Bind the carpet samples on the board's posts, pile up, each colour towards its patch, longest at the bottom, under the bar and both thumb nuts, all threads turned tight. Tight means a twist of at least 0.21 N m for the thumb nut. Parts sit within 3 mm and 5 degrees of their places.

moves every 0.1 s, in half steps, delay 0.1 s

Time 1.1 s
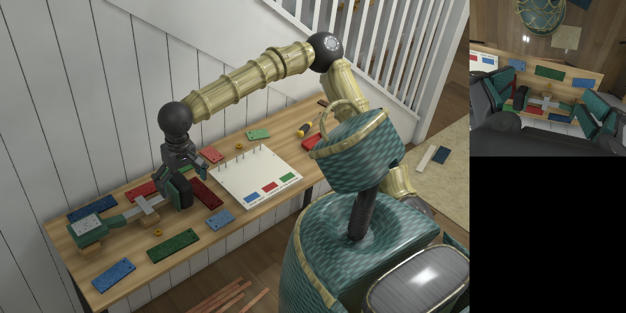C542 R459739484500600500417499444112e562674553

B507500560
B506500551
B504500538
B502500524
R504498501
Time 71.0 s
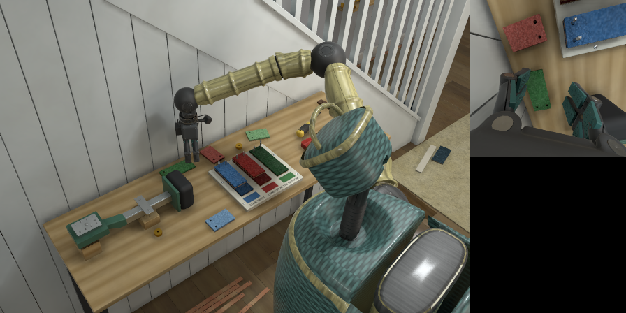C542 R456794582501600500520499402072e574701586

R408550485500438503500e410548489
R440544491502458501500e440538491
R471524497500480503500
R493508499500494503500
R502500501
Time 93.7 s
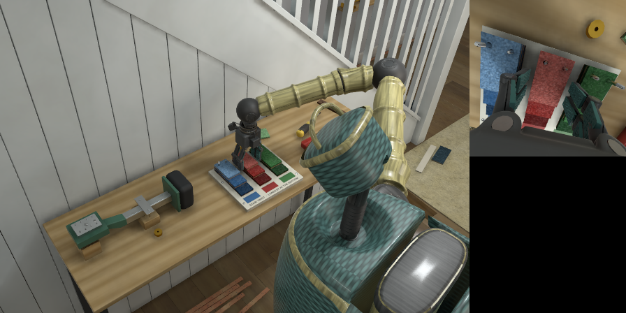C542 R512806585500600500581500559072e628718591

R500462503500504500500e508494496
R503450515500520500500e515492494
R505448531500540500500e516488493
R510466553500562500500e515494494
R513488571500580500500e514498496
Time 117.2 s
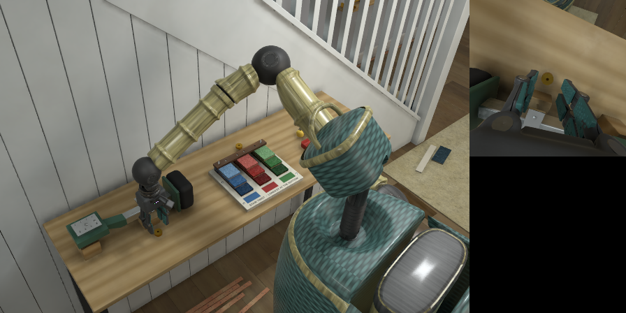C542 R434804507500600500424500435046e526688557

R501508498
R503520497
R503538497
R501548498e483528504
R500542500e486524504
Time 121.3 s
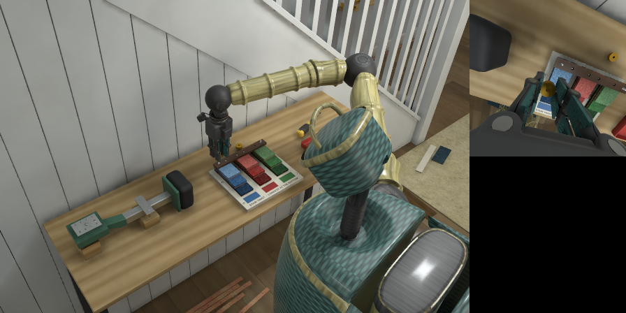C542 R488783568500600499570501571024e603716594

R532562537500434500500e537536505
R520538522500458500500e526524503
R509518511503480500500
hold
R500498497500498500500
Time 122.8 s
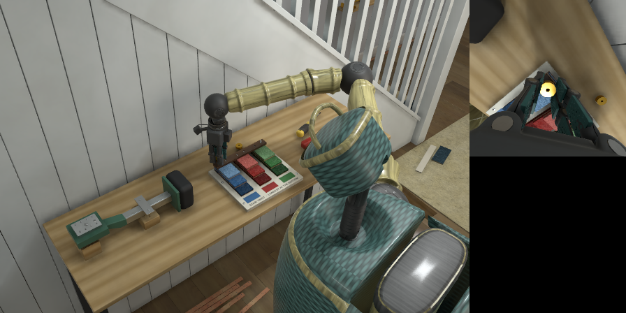C542 R485798578500600500534500594024e603725596

R503508500
R500508500
hold
hold
R498500499
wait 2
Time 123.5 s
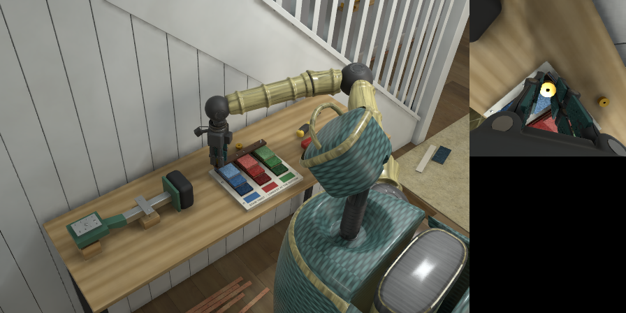C542 R485800578500600500534500594024e603726596

hold
R498506499
R498510499500508500500
R497508500502544501500
R498506499500580500500e500498500
R500506500500598500500
R500506500500602500500e498496499
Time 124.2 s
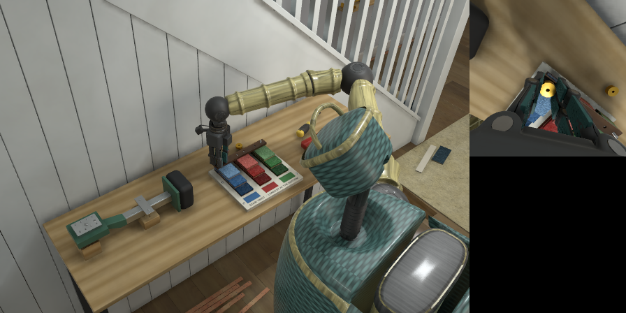C542 R485800578500600500561500580024e603725596

R500506500501604498500
R500506500500604500500e498496499
R500506500500604500500
R500506500501602498500e496494499
R500506500501602498500
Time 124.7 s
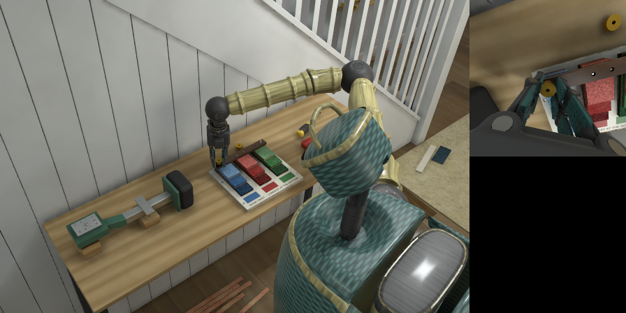C542 R485800578500600500600500497024e602723596

R500506500500604500500e498494499
R500506500500604500500
R500506500500604500500e498494499
R500506500500604500500
R500506500500604500500e498494499
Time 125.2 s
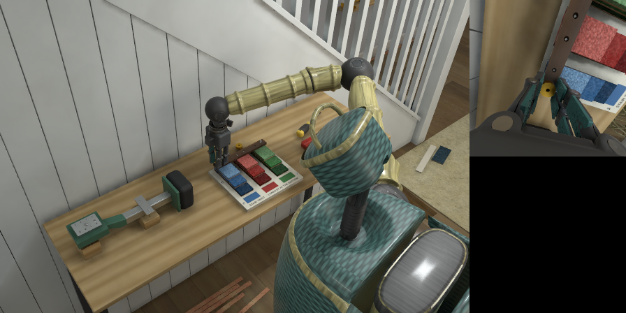C542 R485800578500600500556500417024e602720595

R500506500500602500500
R500506500500602500500e498494499
R500504500500604500500
R500504500500604500500e497490497
R501504498500604500500
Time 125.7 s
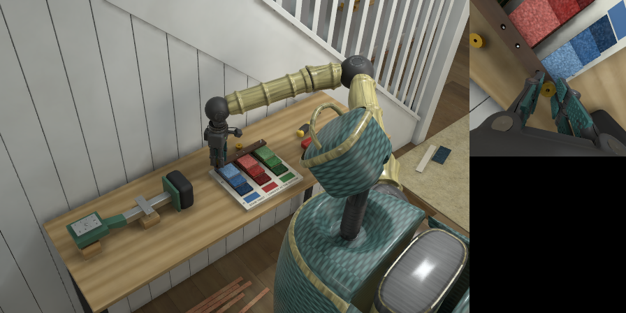C542 R485800578500600500465500407024e601717595

R501504498500604500500e497490497
R501504498500602500500
R501504498500602500500e497490497
R501504498500604500500
R501504498500604500500e495488496
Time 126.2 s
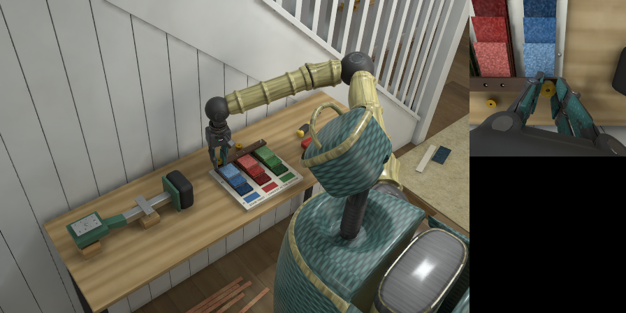C542 R485800579500600500403500474024e601714594

R501504498500602500500
R500504500500602500500e495488496
R498504499500578500500
R498504499500536500500
R500504500500510500500
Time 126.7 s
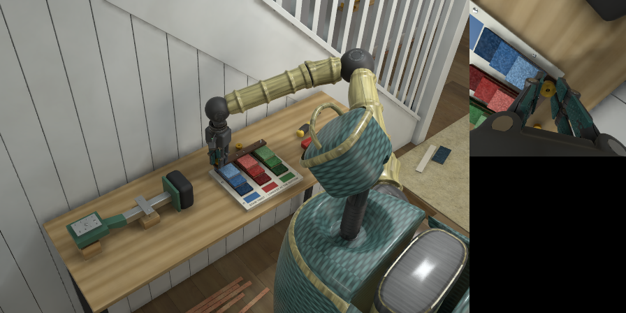C542 R485801578500600500419500558024e600710592

hold
R500504500500500500512
hold
hold
hold
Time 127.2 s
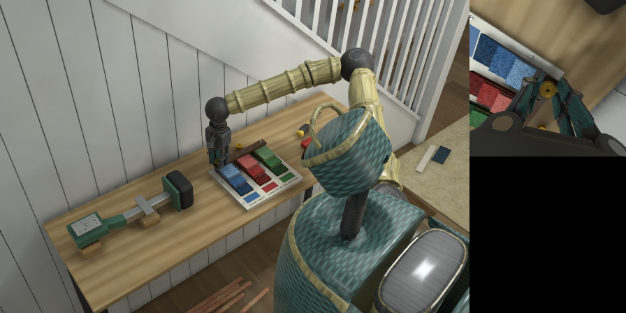C542 R485801579500600500421500561036e600710592

R500498497
R500498497500474500500e499508502
R498498499500434500500
R500498500500408500500e502516504
R500496500500398500500
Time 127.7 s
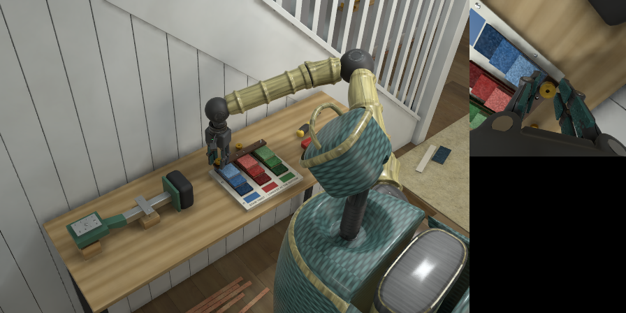C542 R485801578500600500409500542036e600711593

R500498500500398500500e502516504
R498498499500398500500e503518505
R500498497500398500500
R501498498500398500500e500514503
R500498500500398500500
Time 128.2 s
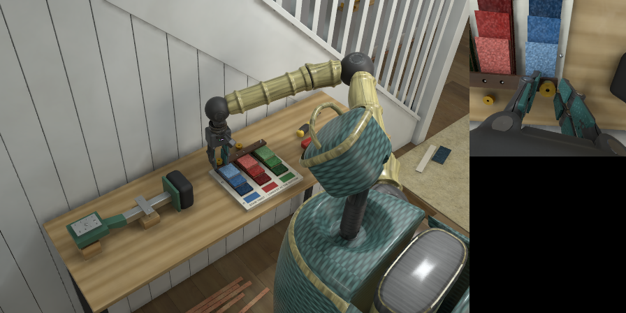C542 R485800578500600500413500450036e601715594

R500500500500400500500e502518504
R498500499500400500500
R498500499500398500500e500514503
R498498499500398500500
R501500498500398500500e500514503
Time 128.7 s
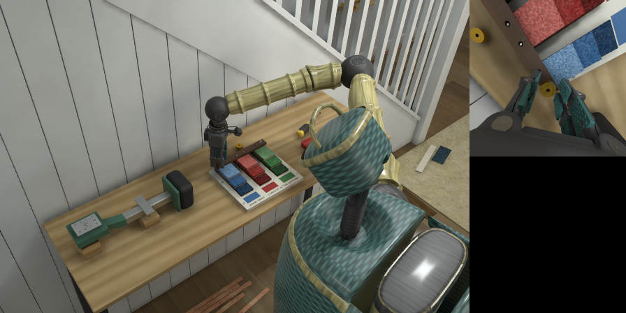C542 R485800579500600500490500401036e602718595

R500500500500398500500
R500500500500398500500e505516504
R498498499500400500500
R501500498500400500500e499510502
R498500499500398500500
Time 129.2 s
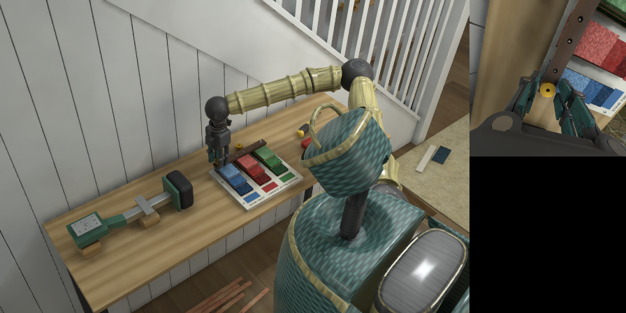C542 R485800578500600500575500434036e602721595

R500500500500398500500e503512503
R500498500500398500500
R501500498500398500500e503512503
R500498497500398500500
R498500499500398500500e503512503
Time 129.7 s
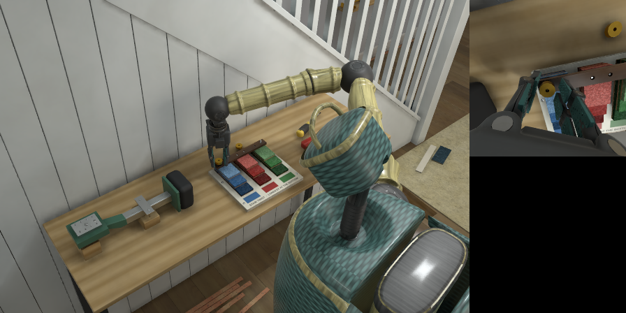C542 R485800579500600500597500523036e602724596

R498500499500398500500
R500500500500400500500e502510501
R498498499500412500500
R498500499500448500500
hold
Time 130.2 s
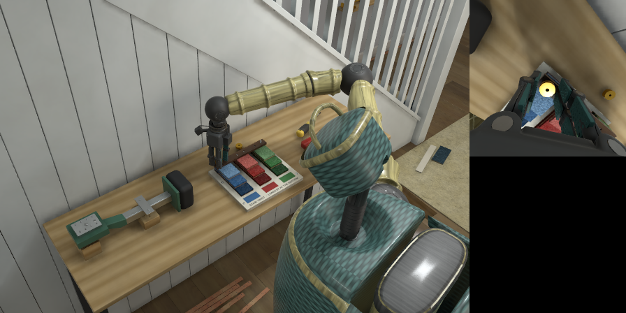C542 R485800579500600500541500591036e603726596

hold
R501500498500500500464
hold
hold
hold
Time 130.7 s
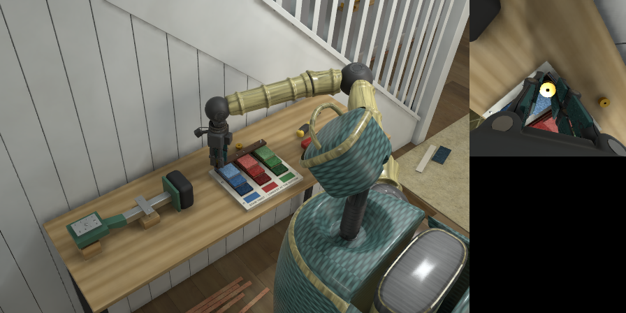C542 R485800578500600500534500594025e603726596

R500498500500502500500
R500498500500532500500e502506501
R500498500500572500500
R500498500500594500500e498492499
R500498500500600500500
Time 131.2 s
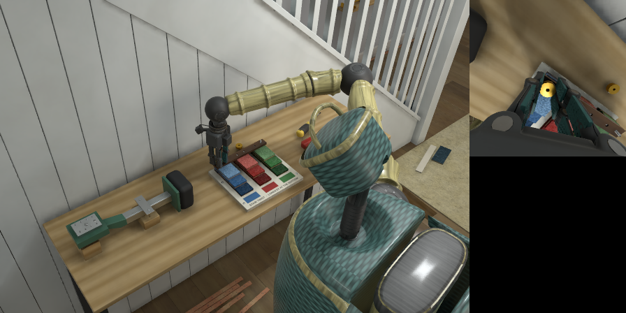C542 R485800578500600500564500577024e603726596

R500498500500602500500e501492498
R500498500500602500500
R500498500500602500500e501492498
R500498500500602500500
R500498500500602500500e498494499
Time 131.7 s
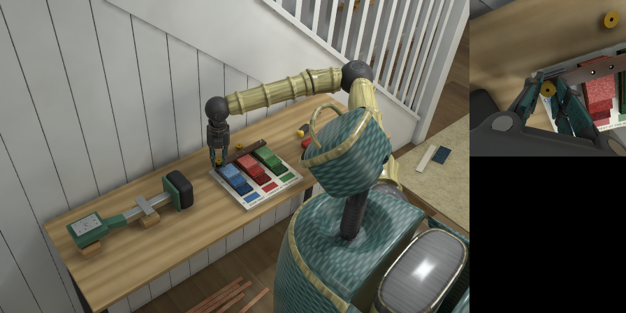C542 R485800578500600500600500493024e602723596

R500498500500602500500
R500498500500602500500e497490497
R500498500501602498500
R500498500501602498500e497488497
R500498500500602500500
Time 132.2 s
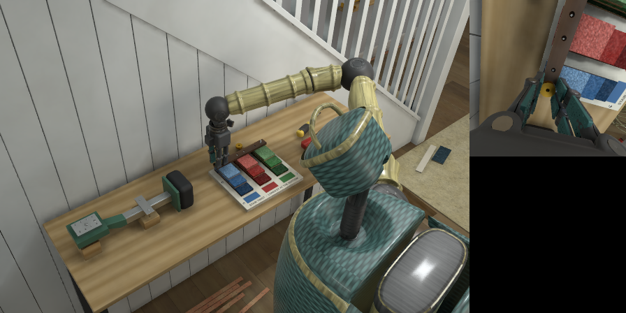C542 R485800578500600500552500414024e602721595

R500498500500602500500e497490497
R500498500501602498500
R500498500500602500500e497490497
R500498500500602500500
R500498500501600498500e497488497
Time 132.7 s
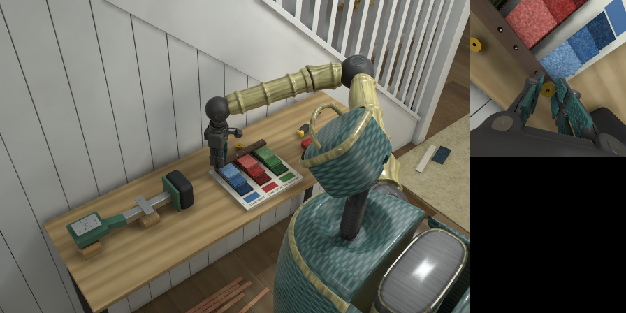C542 R485800578499600500460500408024e602718595

R500500500501600498500
R500500500500602500500e500488497
R500500500500602500500
R500500500500602500500e495488496
R500500500500602500500
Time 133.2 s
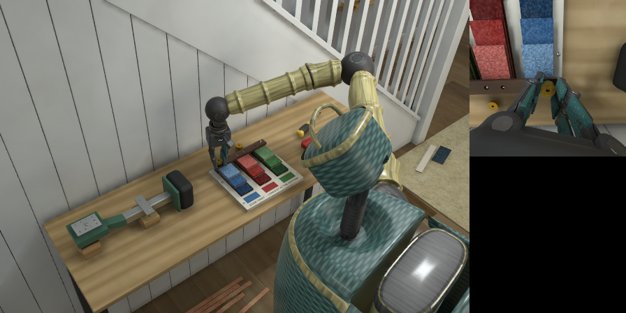C542 R485800578500600500402500479024e601714594

R500500500500602500500e495488496
R500500500500602500500
R500500500500586500500e495488496
R500500500500548500500
hold
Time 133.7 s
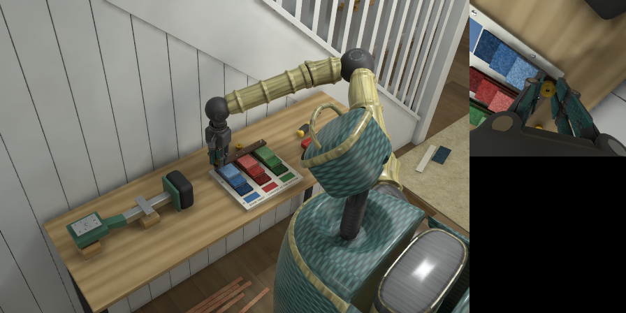C542 R485800578500600500420500560024e600710592

hold
R500500500500500500512
hold
hold
hold
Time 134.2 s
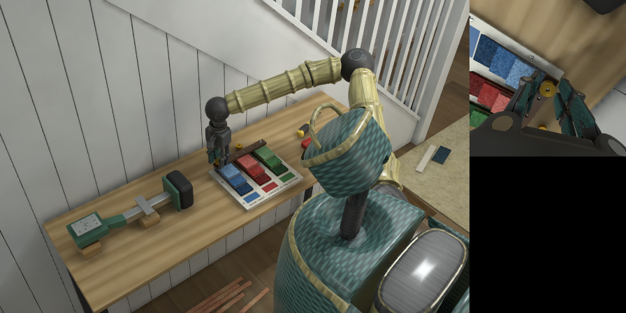C542 R485801579500600500422500562037e600710592

R500498497500496500500
R500498497500464500500e500510503
R500498500500426500500
R500500500500404500500e502516504
R498498499500398500500
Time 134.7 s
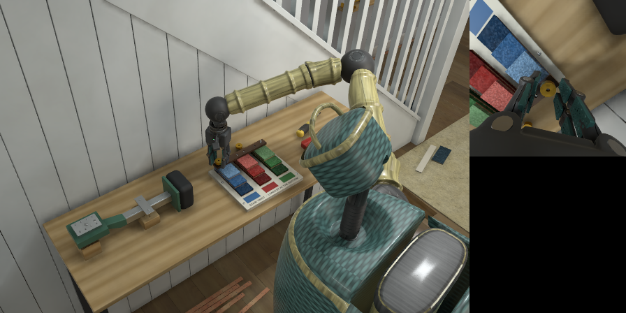C542 R485800579500600500405500530036e600711593

R498500499500398500500e502516504
R498500499500400500500
R501500498500398500500e502516504
R500498500500398500500e503518505
R500500500500398500500
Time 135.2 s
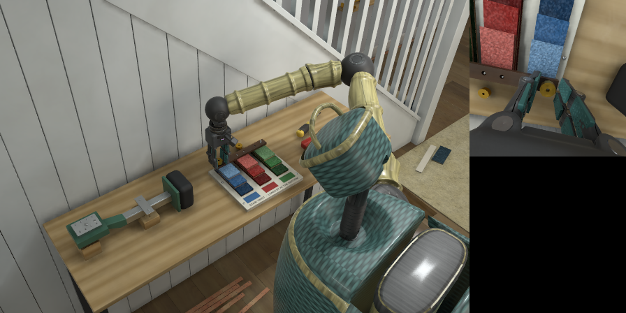C542 R485800578500600500421500439036e601715594

R498500499500398500500e500514503
R500500497500398500500
R500500500500400500500e500514503
R500498500500400500500
R498500499500398500500e505514504
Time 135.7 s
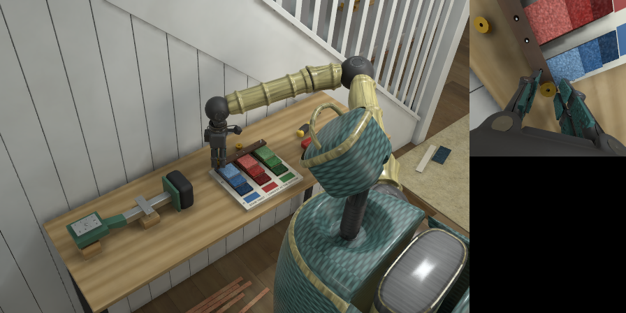C542 R485800579500600500503500400036e602719595

R500500497500398500500
R501500498500398500500e503512503
R500498500500398500500
R500500500500398500500e500514503
R498500499500398500500
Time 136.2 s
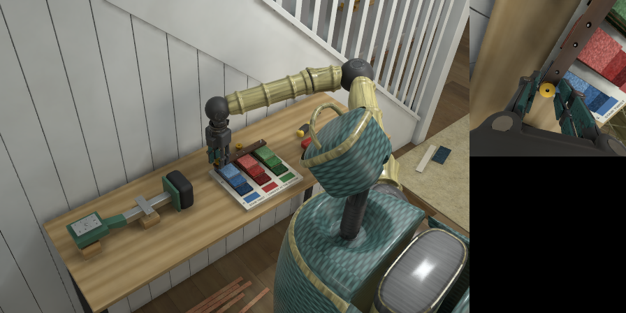C542 R485800579500600500583500445036e602721595

R498500499500400500500e503512503
R498498499500400500500
R501500498500398500500e503512503
R500498497500398500500
R500500500500398500500e502508501
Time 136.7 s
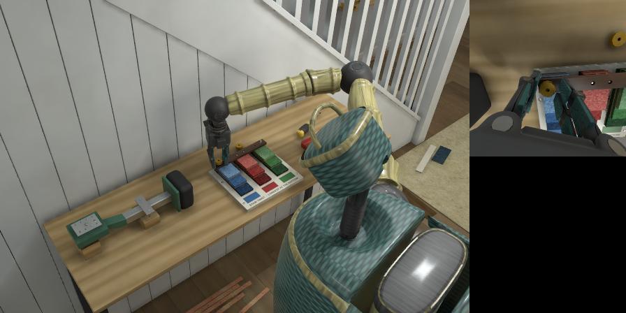C542 R485800578500600500593500536036e602724596

R497498500500398500500
R498500499500398500500e503512503
R498498499499418502500
R501500498500458500500
R500500500500488500500
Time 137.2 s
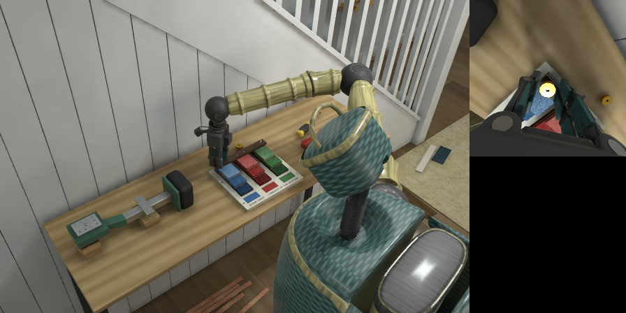C542 R485800579500600500536500593036e603726596

hold
hold
R501500498500500500464
hold
hold
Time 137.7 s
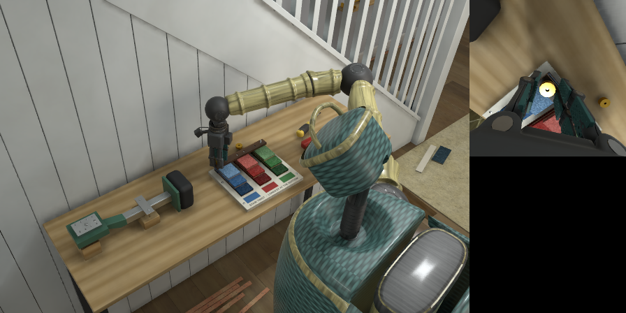C542 R485800578500600500534500594030e603726596

hold
R498500499500520500500
R498500499500560500500e500500500
R498500499500590500500
R500500500500600500500e498494499
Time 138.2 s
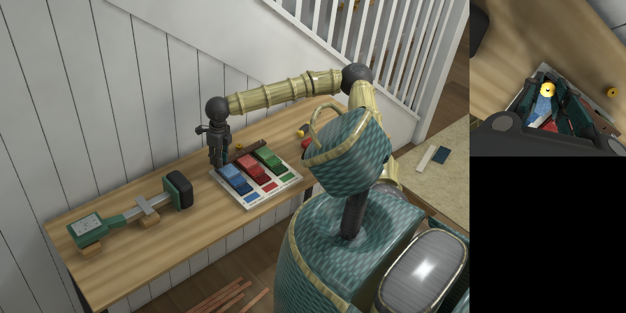C542 R485800578500600500560500580025e603726596

R500500500500602500500
R500500500500602500500e501492498
R500500500500602500500
R500500500500602500500e498494499
R500500500500602500500
